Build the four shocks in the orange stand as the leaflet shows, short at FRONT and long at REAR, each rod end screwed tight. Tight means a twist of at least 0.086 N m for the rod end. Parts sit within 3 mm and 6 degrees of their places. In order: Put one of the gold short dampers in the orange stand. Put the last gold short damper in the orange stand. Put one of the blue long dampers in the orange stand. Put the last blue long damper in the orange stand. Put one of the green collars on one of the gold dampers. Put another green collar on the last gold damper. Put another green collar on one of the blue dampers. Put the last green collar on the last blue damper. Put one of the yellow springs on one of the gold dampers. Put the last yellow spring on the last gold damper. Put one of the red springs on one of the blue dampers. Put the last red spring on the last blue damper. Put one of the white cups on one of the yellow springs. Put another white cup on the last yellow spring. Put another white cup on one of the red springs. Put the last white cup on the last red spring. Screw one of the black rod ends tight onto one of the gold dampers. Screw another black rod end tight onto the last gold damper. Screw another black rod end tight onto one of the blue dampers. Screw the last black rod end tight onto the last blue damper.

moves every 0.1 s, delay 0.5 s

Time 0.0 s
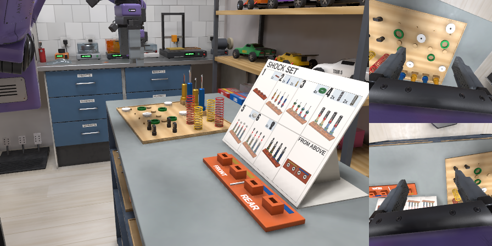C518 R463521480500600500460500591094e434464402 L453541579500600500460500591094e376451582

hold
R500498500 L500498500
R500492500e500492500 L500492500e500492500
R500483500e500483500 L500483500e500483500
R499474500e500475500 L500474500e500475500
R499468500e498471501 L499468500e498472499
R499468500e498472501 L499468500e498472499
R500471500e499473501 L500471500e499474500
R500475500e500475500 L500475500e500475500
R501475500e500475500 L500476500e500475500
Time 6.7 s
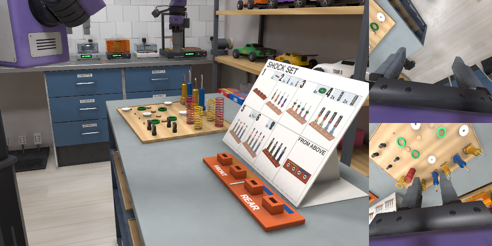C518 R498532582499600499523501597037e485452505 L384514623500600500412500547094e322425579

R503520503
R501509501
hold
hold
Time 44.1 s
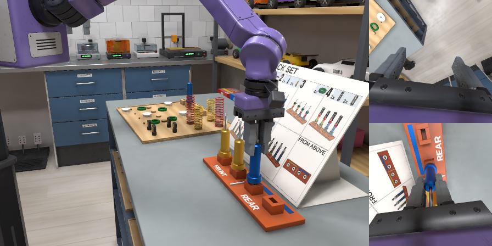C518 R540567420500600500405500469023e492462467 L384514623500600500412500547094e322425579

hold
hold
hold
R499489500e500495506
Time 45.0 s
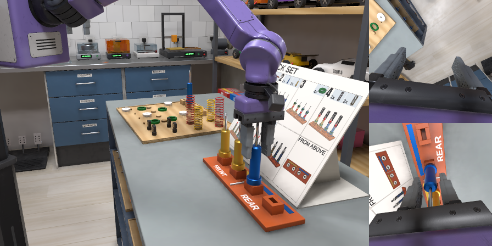C518 R540568420500600500405500469037e492462467 L384514623500600500412500547094e322425579

R494449527e484468529
R492465544e483472538
R489483559500499501500e483476544
R488493566e482480544
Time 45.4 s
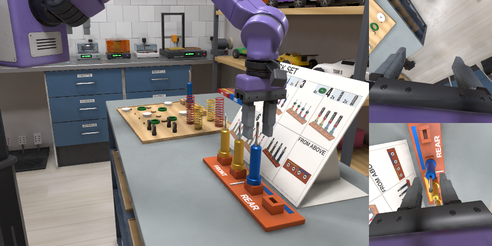C518 R540551420500600500405500469037e489453472 L384514623500600500412500547094e322425579

R487499568e481483544
R487500568e480486542
R487501568501499501500e478489541
R487501568e477491539
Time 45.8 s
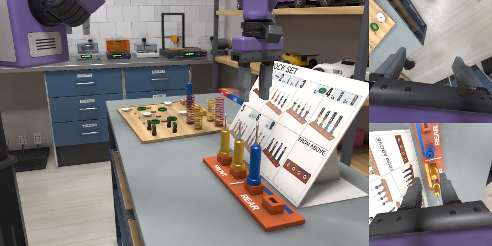C518 R538537433501600500405501469037e483442483 L384514623500600500412500547094e322425579

R487501568e476493538
R487501568e475494536
R487501569500499500500e474496534
R487501568e473498532
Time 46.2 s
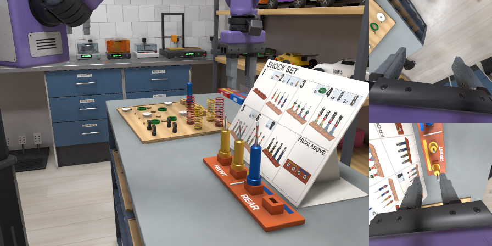C518 R534536456500600499405500468037e476437499 L384514623500600500412500547094e322425579

R487501568e473500531
R487501568501499501500e474502529
R487501568501499501500e475503527
R488501568e475505525
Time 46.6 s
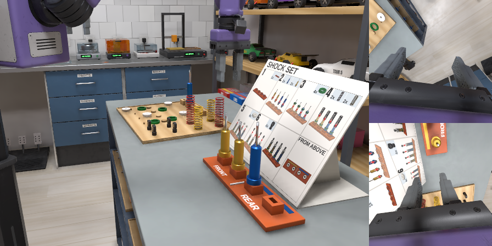C518 R529537479500600499406500467037e467435512 L384514623500600500412500547094e322425579

R488500567e476506523
R488500567501499500500e477507522
R487500567
R487500567
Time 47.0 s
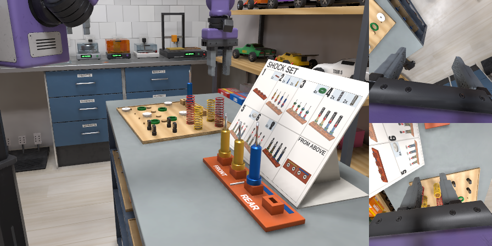C518 R525537503500600499406500466037e458435522 L384514623500600500412500547094e322425579

R488500568500499500500
R488501567e486513517
R488501567e488515517
R488501567501499501500e493513513
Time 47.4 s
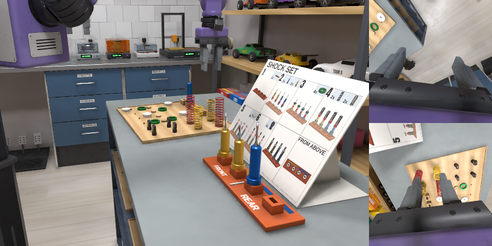C518 R521537526500600500406500465037e449438530 L384514623500600500412500547094e322425579

R488500567e499511509
R488500567501499500500
R488500567501499500500
R488500567
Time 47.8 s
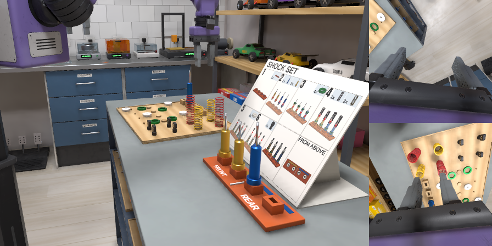C518 R517537549500600499406500465037e444442536 L384514623500600500412500547094e322425579

R488500567
R488501567501499500500
R489508563
R491515556
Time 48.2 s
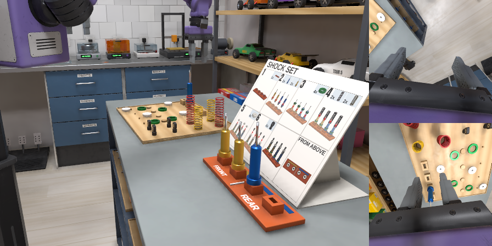C518 R512537572500600499407500464037e444447540 L384514623500600500412500547094e322425579

R494523539
R497525523e508531508
R499519509
hold
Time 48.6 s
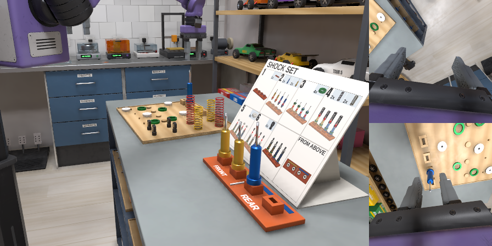C518 R508538596500600499407500463037e447456545 L384514623500600500412500547094e322425579

hold
hold
hold
R500508499
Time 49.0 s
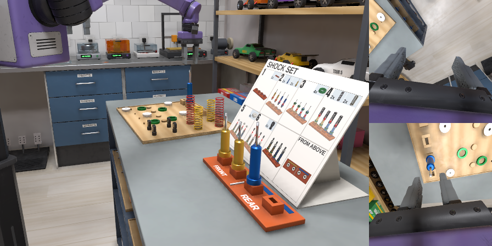C518 R506546606500600500407500463037e451468547 L384514623500600500412500547094e322425579

R500518499
R499533499
R500542500
R500547499
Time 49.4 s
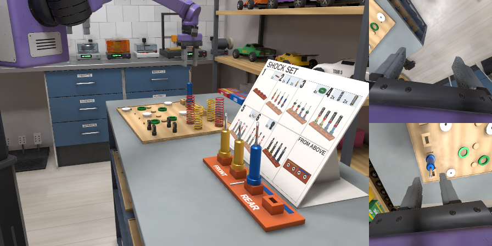C518 R506546606500600500407500463037e450468548 L384514623500600500412500547094e322425579

R501544500
R500534500
R500523500
R500512500
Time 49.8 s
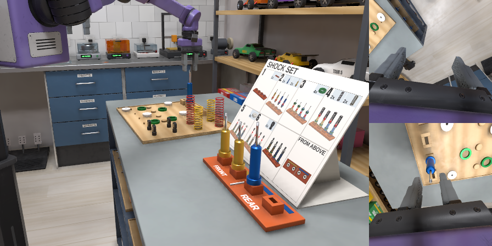C518 R506555606500600500407500463037e452473548 L384514623500600500412500547094e322425579

hold
hold
R500499500
R500499500500500500463
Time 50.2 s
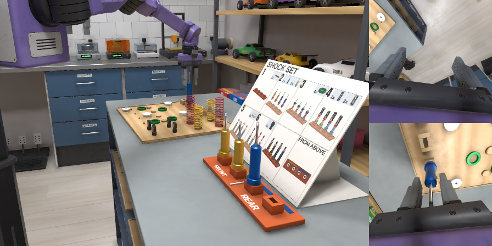C518 R506568606500600500407500462037e454481549 L384514623500600500412500547094e322425579

hold
hold
hold
hold
hold
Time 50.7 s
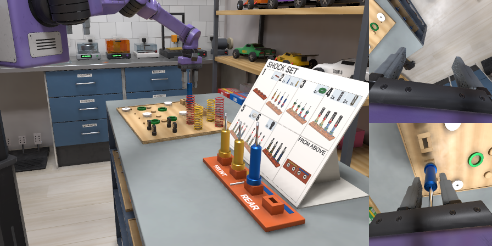C518 R506570606500600500407500462037e454482548 L384514623500600500412500547094e322425579

R500491500
R500482500
R500471500
R499465499
R499456498e490474500
R500450495e489469498
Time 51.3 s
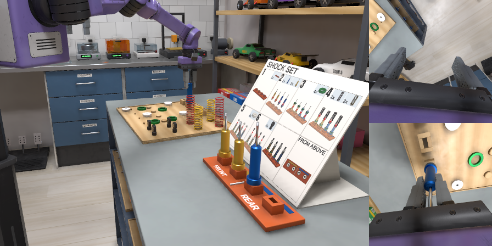C518 R506569606500600500407500463023e454481548 L384514623500600500412500547094e322425579

R503451480
R507457463
R510470446
R512480437
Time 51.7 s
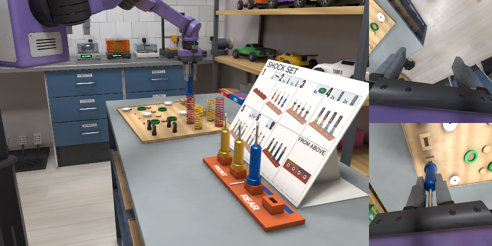C518 R506558606500600500407500463023e452473548 L384514623500600500412500547094e322425579

R513488432499501500500e490466486
R513491431e493471486
R513492431e496474485
R512492432e500476483
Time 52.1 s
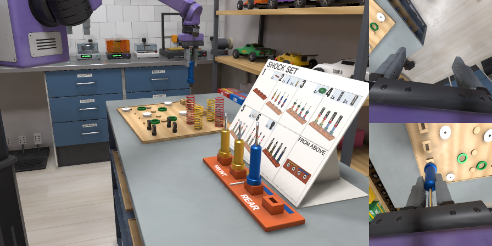C518 R508543596500600501407500462023e447459546 L384514623500600500412500547094e322425579

R513492431499501500500e504478482
R513492431e506480481
R513491431e508481481
R513491431e510483480
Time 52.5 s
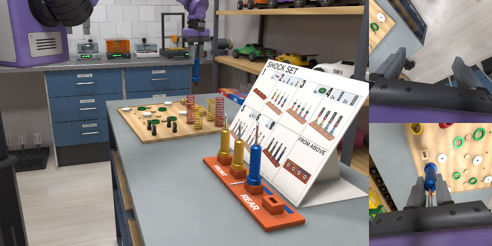C518 R513539573500600501407500463023e444447540 L384514623500600500412500547094e322425579

R513492432500501500500e512484479
R513492432e514486478
R513492432e516487478
R513491432499501500500
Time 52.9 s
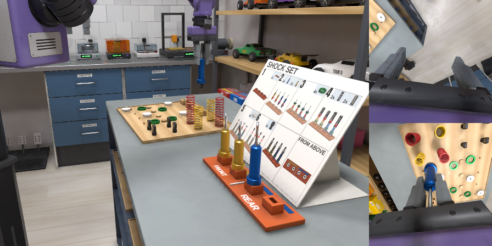C518 R517536549500600500407500464023e446440534 L384514623500600500412500547094e322425579

R513491432
R513491432
R513492432e519494473
R512492432e520496473
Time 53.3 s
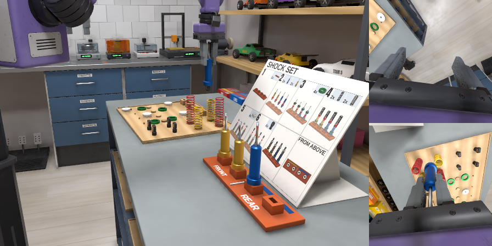C518 R522534526500600501406500465023e450434526 L384514623500600500412500547094e322425579

R512491432500501500500e520498472
R513491432
R513491433
R513491433499501500500
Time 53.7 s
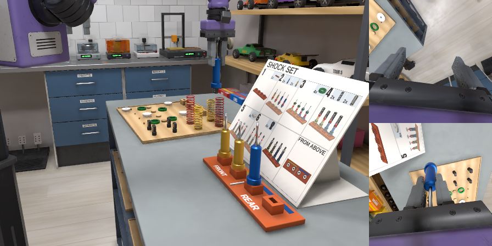C518 R527531502500600500406500466023e457431517 L384514623500600500412500547094e322425579

R513491432e521503467
R513491432e521506466
R514491432499501499500e521508464
R514491433e519510462
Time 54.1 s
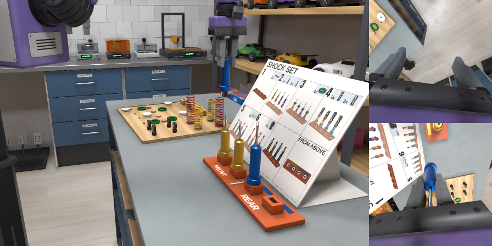C518 R531528479500600501406500466023e464430506 L384514623500600500412500547094e322425579

R513491432e518512460
R513492432e520517463
R513491432500501500500e521522464
R513491433e523527465
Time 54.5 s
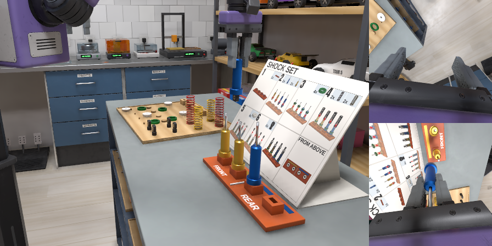C518 R536525456499600500406500467023e472432494 L384514623500600500412500547094e322425579

R514491433e523534466
R514494434499501499500e521538463
R512505440e520543464
R510520451e517545467
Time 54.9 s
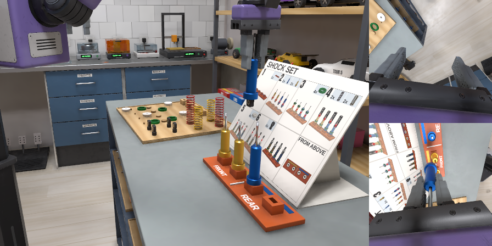C518 R540522432500600500405500468023e479437480 L384514623500600500412500547094e322425579

R506536468e515541480
R504547485
R502553496
R500555501
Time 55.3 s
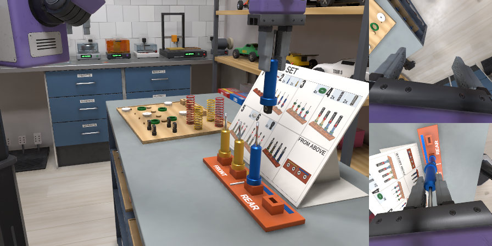C518 R545520409499600501405500469023e486449467 L384514623500600500412500547094e322425579

R499556501
R499554500
R500547500
R500536500
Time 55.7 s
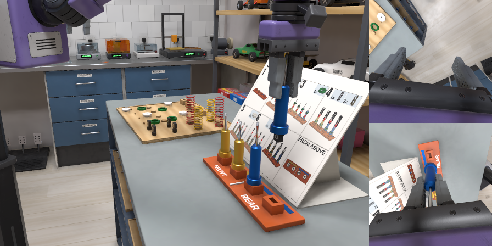C518 R547535401500600500405500469023e490462461 L384514623500600500412500547094e322425579

R500521501
R499509501
hold
hold
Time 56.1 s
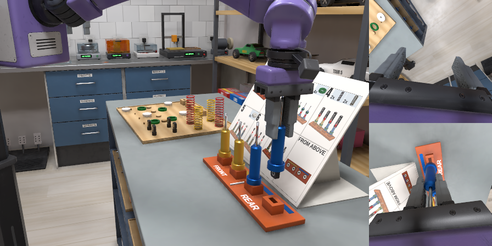C518 R546554401500600500405500469023e492470458 L384514623500600500412500547094e322425579

hold
R500500500
R500502500
R500504501
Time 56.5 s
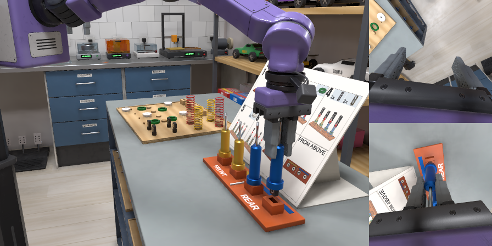C518 R546560401500600500405500469023e492473457 L384514623500600500412500547094e322425579

R500506501
R500506501
R500506500
R500506500
R500506500
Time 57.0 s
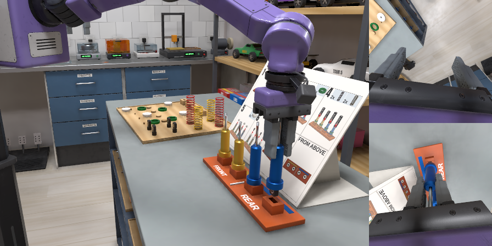C518 R546560401500600500405500469023e492473457 L384514623500600500412500547094e322425579

R500506500
R499506500
R499507500
R499507500
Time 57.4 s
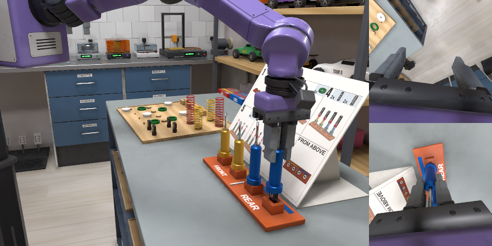C518 R546562401500600500405500469023e492474456 L384514623500600500412500547094e322425579

R500507500
R500506500
R500505500
hold
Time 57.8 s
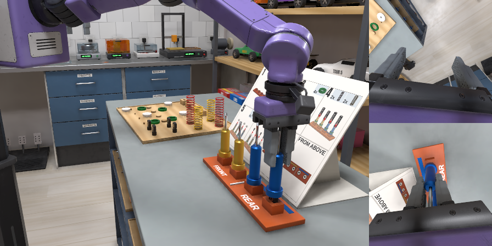C518 R547565401500600500405500469023e492476456 L384514623500600500412500547094e322425579

hold
hold
R500500500500500500515
R500500500500500500514
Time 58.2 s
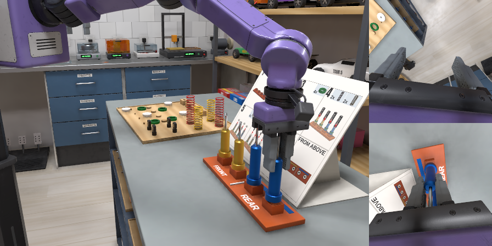C518 R546567401500600500405500469023e492477455 L384514623500600500412500547094e322425579

hold
hold
hold
hold
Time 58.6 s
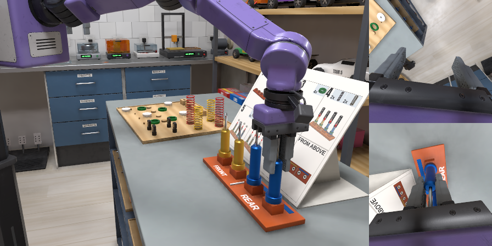C518 R546568401500600500405500469037e492477455 L384514623500600500412500547094e322425579

R500490500
R500477500
R500458500
R499443501
R498434504500502500500
R495435509499504500500e497464525
R487454525498511500500e497462541
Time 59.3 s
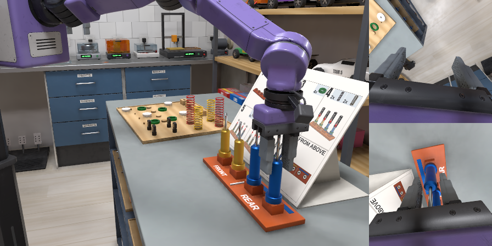C518 R547566401500600500405500469037e492476456 L384514623500600500412500547094e322425579

R479476541496518500500
R473496555495524500500
R470506561494527501500
R468511563494528501500e488484570
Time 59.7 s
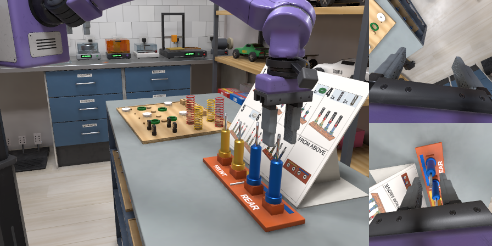C518 R546548402501600500404501470037e491464462 L384514623500600500412500547094e322425579

R467513562494528502500e486491568
R466513561494527502500e482496566
R467513561494527503500e479500562
R467513562495527503500e476503559
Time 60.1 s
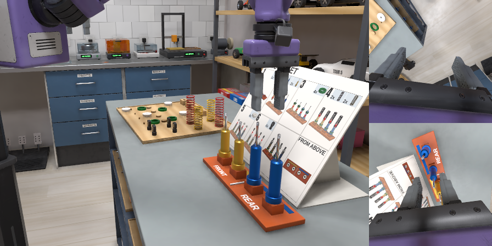C518 R540539415502600495400501491037e489452482 L384514623500600500412500547094e322425579

R467512563495528504500e473506556
R466512562495528504500e471507551
R466512562495528505515e468508548
R466513562495528505500e467507542
